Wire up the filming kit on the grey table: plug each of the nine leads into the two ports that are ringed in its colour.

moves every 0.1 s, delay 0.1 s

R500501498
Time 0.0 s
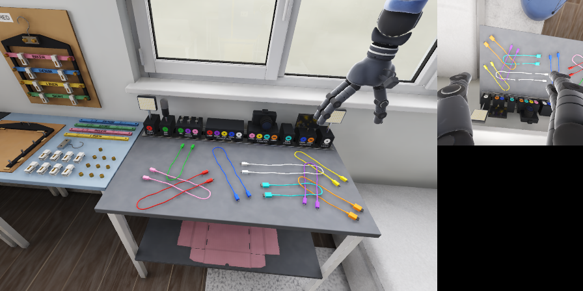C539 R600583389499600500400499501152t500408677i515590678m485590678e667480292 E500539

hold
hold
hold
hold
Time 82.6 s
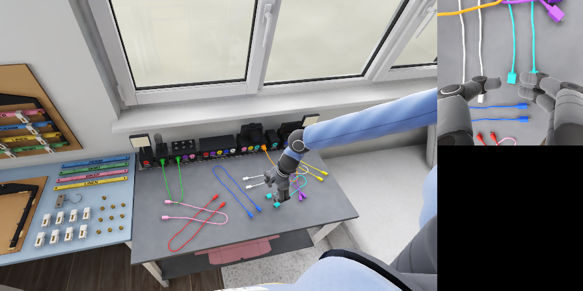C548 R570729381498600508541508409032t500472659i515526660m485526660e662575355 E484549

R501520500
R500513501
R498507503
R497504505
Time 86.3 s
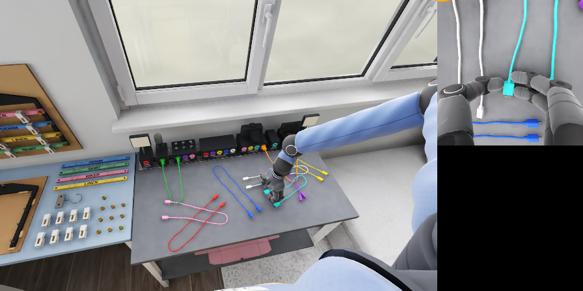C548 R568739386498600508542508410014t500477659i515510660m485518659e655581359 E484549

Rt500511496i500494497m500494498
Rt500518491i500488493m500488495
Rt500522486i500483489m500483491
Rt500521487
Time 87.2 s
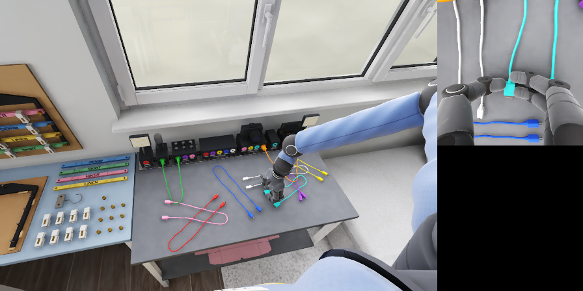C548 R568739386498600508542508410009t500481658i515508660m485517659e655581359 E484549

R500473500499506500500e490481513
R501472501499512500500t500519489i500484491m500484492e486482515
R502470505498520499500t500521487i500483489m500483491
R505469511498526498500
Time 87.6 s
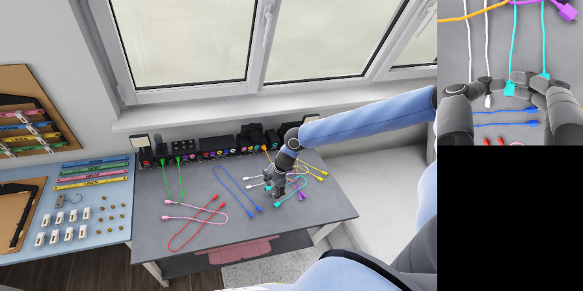C548 R568728386498600508535508407009t500481658i515508660m485517659e659575357 E484549

R510472519497531498500m500482491
R514478527497533498500
R517486533496534498500e476488523
R518494536496533499500e473493524
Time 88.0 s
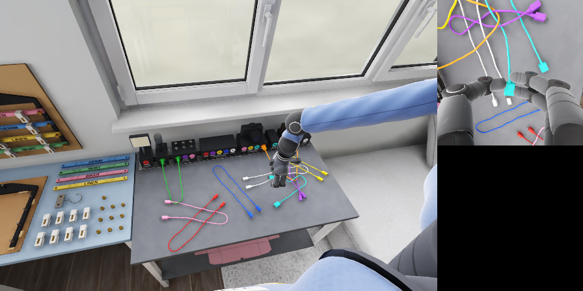C548 R572716392502600505500505400009t500482658i515508660m485517660e661570356 E484549

R519499537496532499500e474495523
R520502537497533499500e474498522
R520503537497533499500
R519505537497533500500
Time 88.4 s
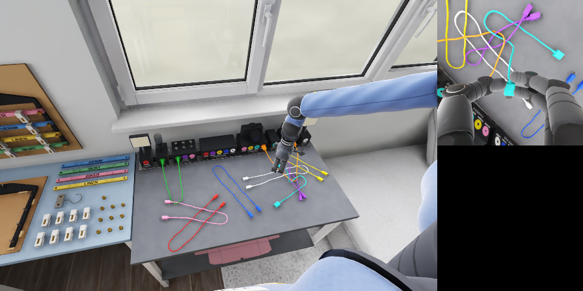C548 R581713408504600498449500414009t500482658i515508660m485517660e658570358 E484549

R518508538497533501500
R516511538498533501500
R511515536498531501500
R506517533498529501500e472507520
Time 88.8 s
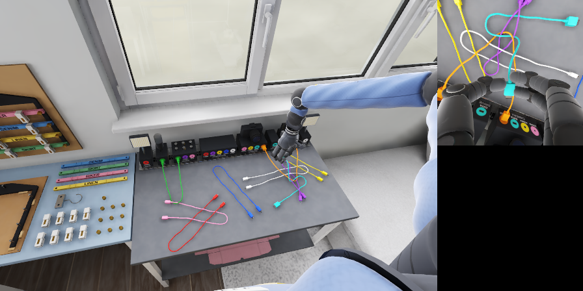C548 R588715422501600492418496442009t500482658i515508660m485517660e654574361 E484549

R501517528499522501500
R499517524500515500500
R498517521500507500500
R496515519
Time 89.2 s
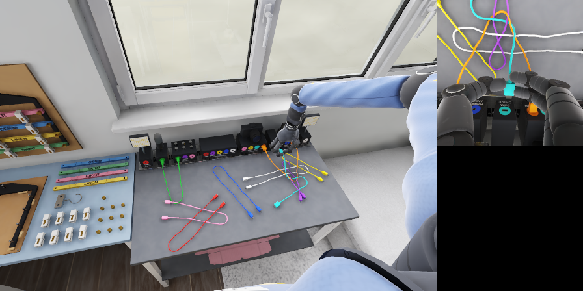C548 R590722435496599490403494478009t500481658i515508660m485517660e645581366 E484549

R497511512
hold
hold
hold
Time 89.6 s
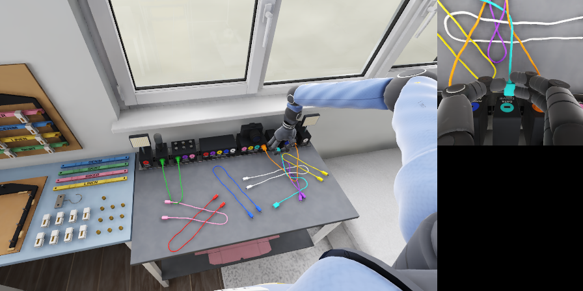C548 R589725440496599490402494480009t500481658i515508660m485517660e640584369 E484549

hold
hold
hold
hold
R499504505
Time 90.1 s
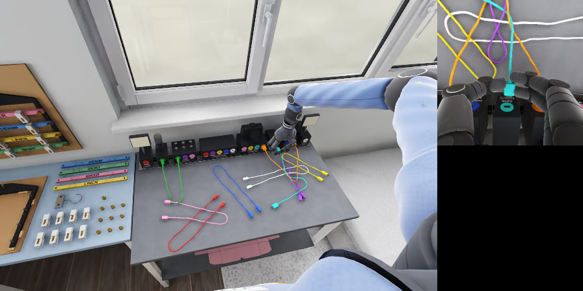C548 R589725441496599490402494480009t500481658i515508660m485517660e640584369 E484549

R498505510500499500500
R498505512
R498505512500499500500
R499505510
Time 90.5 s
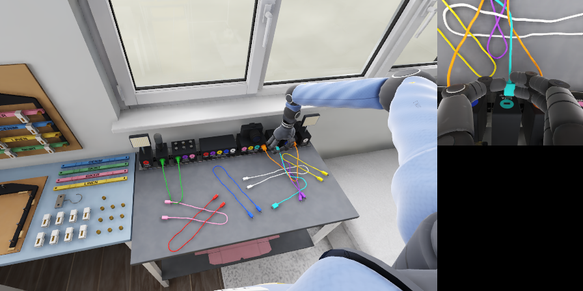C548 R588726444496599490402494479009t500481658i515508660m485517660e637585370 E484549

R498505508
R499504506
R499503505
R499503505
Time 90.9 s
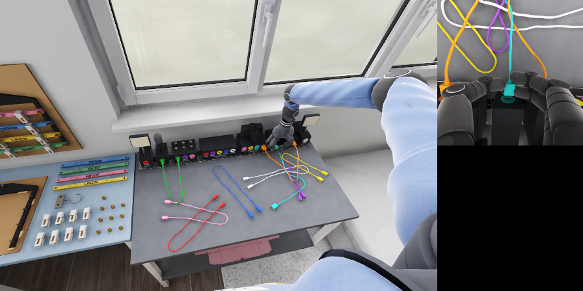C548 R588727447496599490403494478009t500482658i515508660m485517660e633586372 E484549

R499503505
R499502506
R498502506
R498502506
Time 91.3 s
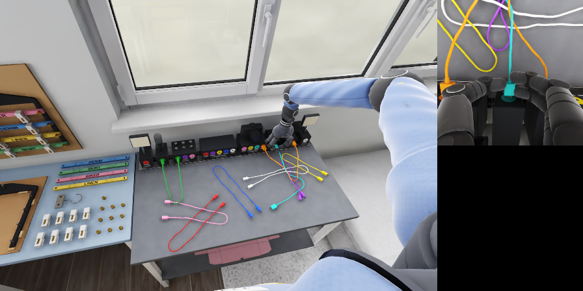C548 R588727448496599490403494478009t500482658i515508660m485517660e632587373 E484549

hold
hold
hold
R497502507
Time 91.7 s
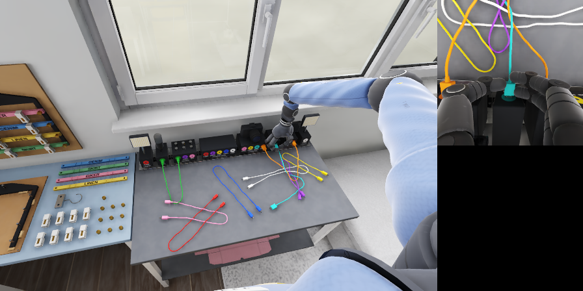C548 R588727448496599490403494478009t500482658i515508660m485517660e632587373 E484549

R496502509
R496502511
R495502512
R495502512
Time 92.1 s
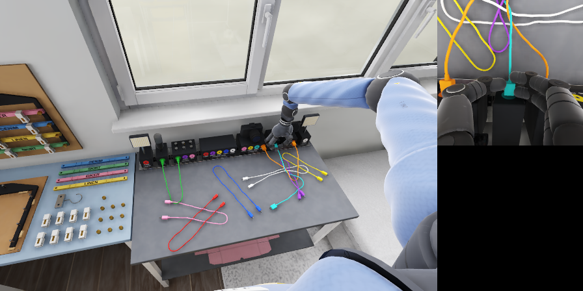C548 R587727450496599491403494478009t500482658i515508660m485517660e630587374 E484549

R495502513
R495502513496501500500
R495501513494502500500
R494502513497502500500
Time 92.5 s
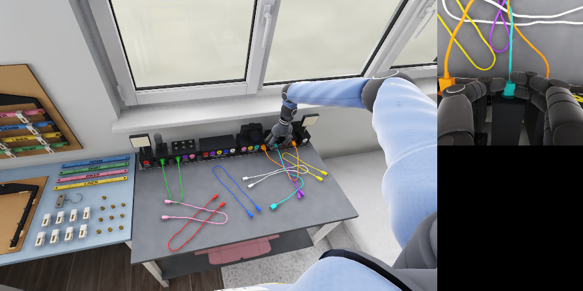C548 R587728451496599489403494476009t500482658i515508660m485517660e628588376 E484549

R495502512501502500500
R497502508502503500500
R498502504e498484506
R498502504499502501500
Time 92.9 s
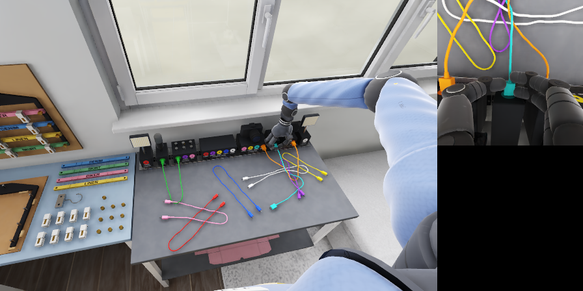C548 R587727451496600491403495476009t500481659i515508660m485517660e630588375 E484549

hold
hold
R497502502
R498502500
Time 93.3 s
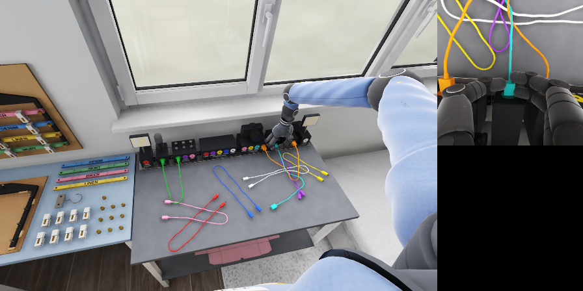C548 R587727450496600491403494477009t500481659i515508660m485517660e631586374 E484549

R498502499
hold
hold
R498502501t500519488i500486491m500485492
R498502502t500508494i500498496m500494496
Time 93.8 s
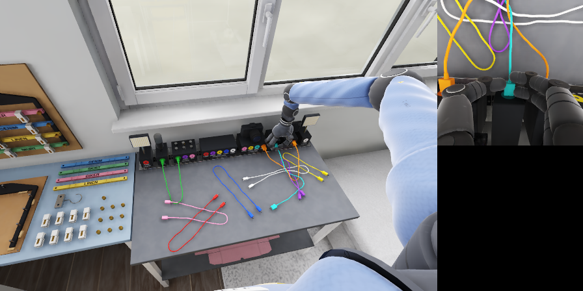C548 R587727449496600491403494477009t500481659i515508660m485517660e632586373 E484549

Rt500496499i500513500m500505500
Rt500491501i500516500m500509500
R498502501t500490503i500517502m500510501
R499501499t500493501i500509501m500509501
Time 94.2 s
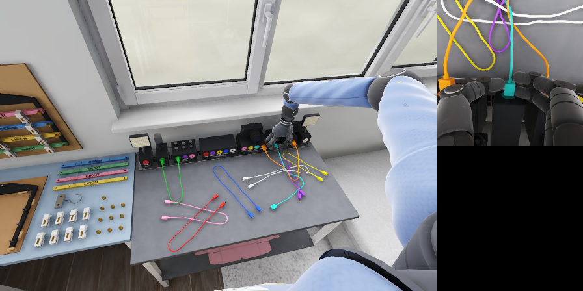C548 R587727449496599491403494477019t500478658i515517659m485520659e631586373 E484549

R501494490t500498500m500507501
R503487481t500501499m500505501
R506483474499497500500m500501500
R506483471499492500500m500498500
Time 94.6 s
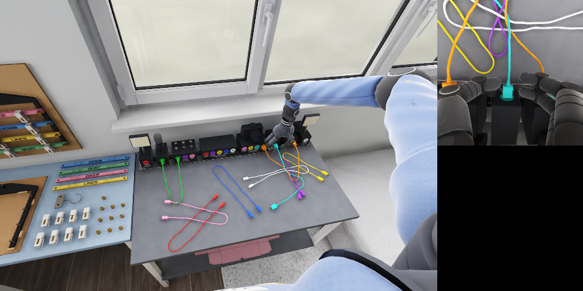C548 R588724445496599491403494478033t500472659i515526660m485529660e637583370 E484549

R504484468500485499500m500497500
R500487464501477498500e515471495
R496491457502470498500e512473497
R491495454502467499500e510477497
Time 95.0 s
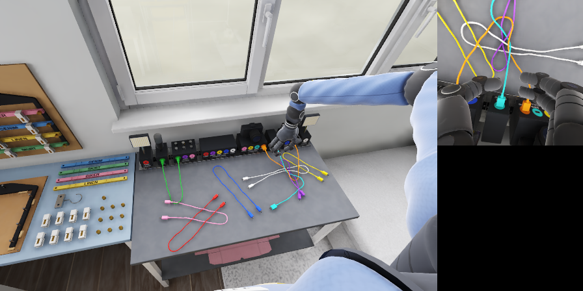C548 R589717432500600492410497457032t500473659i515526660m485527660e648576365 E484549

R488499450502465499500e508482497
R487501449502464499500e503484500
R486503449502464500500
R485505451503465501500
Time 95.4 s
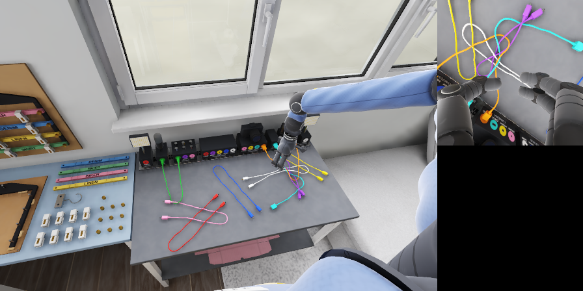C548 R585714412506600498441502419031t500473659i515526660m485526660e657570359 E484549

R486508450503465501500
R486510450503465501500
R487513451503465502500e494499506
R487514451502465503500
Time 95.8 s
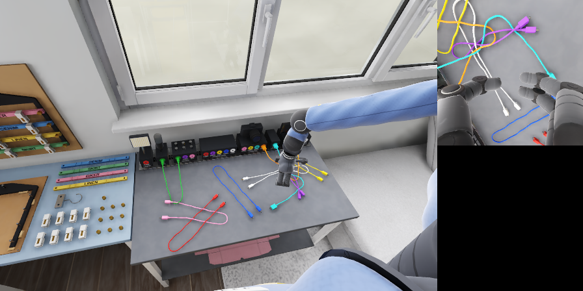C548 R579716392505600507488508401031t500473659i515526660m485526660e664570353 E484549

R488515453502466503500
R488514456502468503500
R490513463501474503500e492510507
R493510473500480503500e492512506
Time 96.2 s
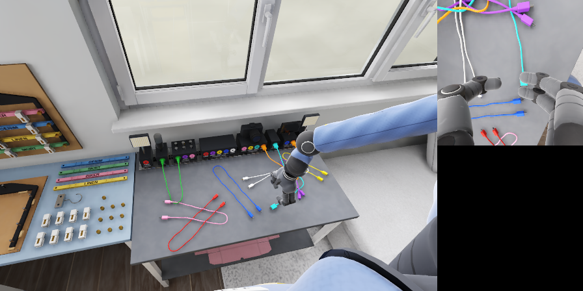C548 R573721373498599512536512407031t500473659i515526660m485526660e669571347 E484549

R496507485500489502500
hold
R500504499499500501500
hold
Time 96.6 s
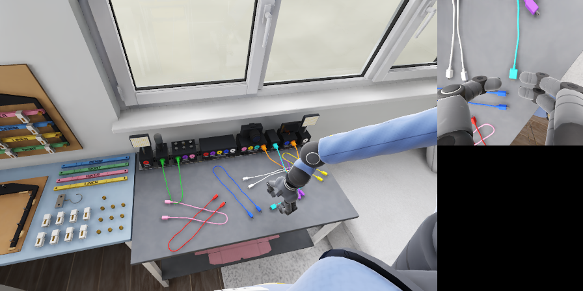C548 R571723366494599513552514416031t500473659i515526660m485526660e672575343 E484549

hold
R503515501
R505527502500499500500
R505534502
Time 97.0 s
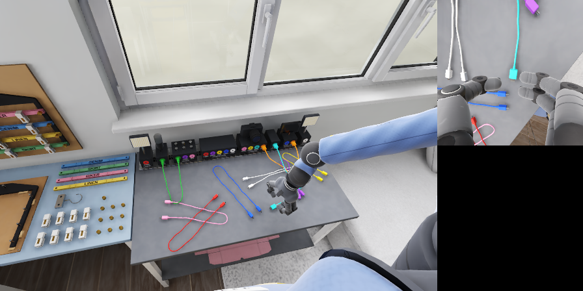C548 R572725367494599513552514416031t500473659i515526660m485526660e672575343 E484549

R504533502
R502526500499500501500
R501519498
R500510499
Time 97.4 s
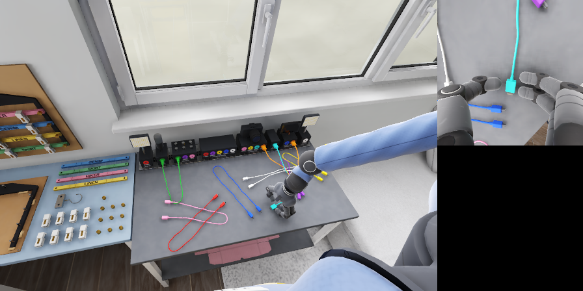C548 R573737367494599512553514416031t500473659i515526660m485526660e669581345 E484549

R500505498500500500500
R500505499
hold
R500504499
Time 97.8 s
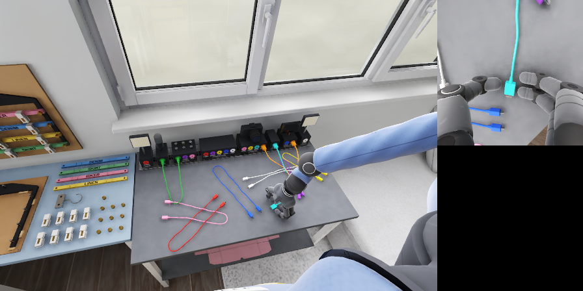C548 R573739368494599512553514417030t500473659i515526659m485525659e668582346 E484549

R500501499i500501501
R499498499m500501502
Rm500501501
R500502498
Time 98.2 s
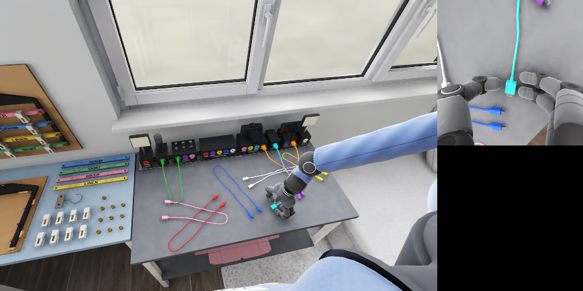C548 R573738367493599512553514417031t500473659i515526660m485526660e669582345 E484549

R500505498m500500499
R500506499e480501521
R500506499
R500506499
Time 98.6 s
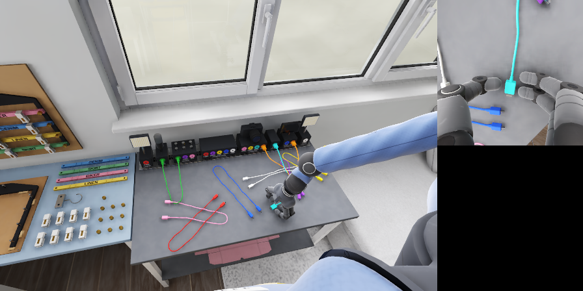C548 R573738367494599513553514417031t500473659i515526660m485526660e668582346 E484549

hold
Rm500500501
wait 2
R500503500t500505500i500496501m500496501
R500501500
Ri500495500m500496501
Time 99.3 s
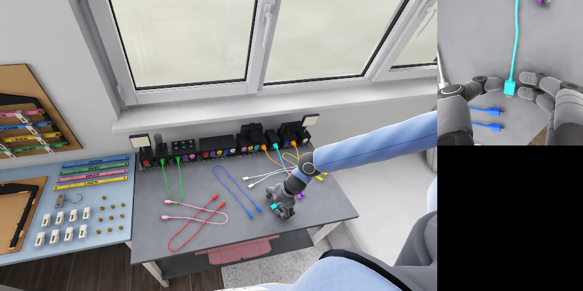C548 R573738367494599512553514417029t500474659i515525660m485525659e668582346 E484549

Rt500503500i500495500m500495500
Rt500503500i500495500m500495500
Rt500503500i500495500m500495500
Rt500503500i500495500m500495500
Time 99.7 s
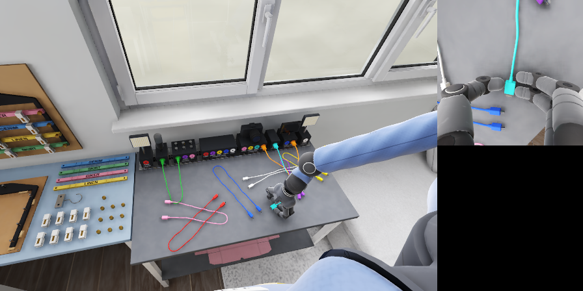C548 R573738367494599512553514417019t500478659i515520660m485520660e668582346 E484549

Rt500499500i500495500m500499500
Ri500495500
Ri500495499m500501499
Ri500495500
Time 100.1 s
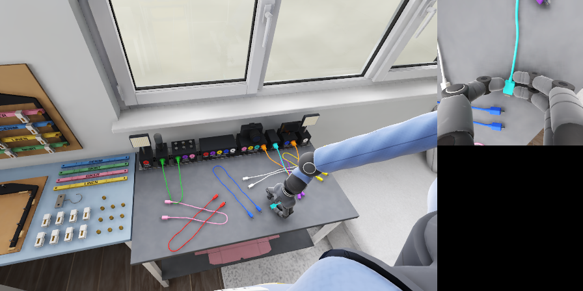C548 R573738367493599513553514417014t500479659i515513660m485517661e668582346 E484549

Rt500501500i500498500m500499500
Rt500509496i500495497m500493497
Rt500517491i500490493m500487494
R500503498t500521487i500485489m500483491
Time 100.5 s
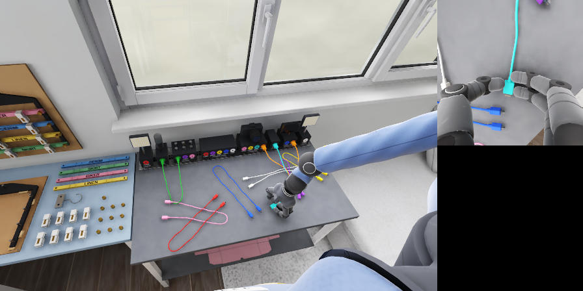C548 R573738367493599513553514417012t500479659i515510660m485517660e668582346 E484549

R500504497t500521487i500483489m500482490
hold
Rt500521487
hold
